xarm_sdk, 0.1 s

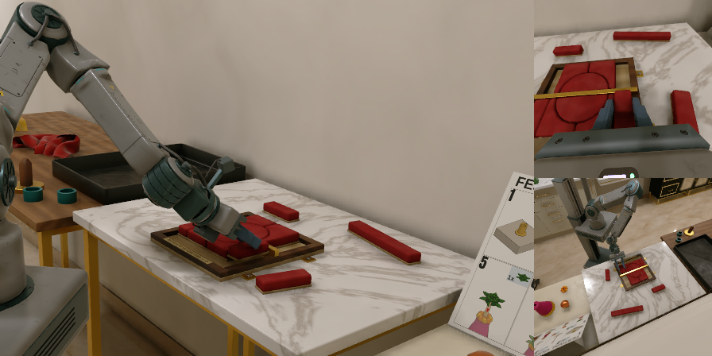R 446 -341 55, 55 -56 -62, -71 -71 0, 34. Base. Camera -771 -482 515, 96 8 -27, 10 -99 4
arm.set_servo_cartesian([446.4, -341.5, 55.2, 179.7, -51.8, -44.9])
arm.set_gripper_position(263)
base.move(0.0, 0.0, 0.0)

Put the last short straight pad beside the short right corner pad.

arm.set_servo_cartesian([446.7, -341.9, 50.2, 179.8, -51.8, -44.9])
arm.set_gripper_position(232)
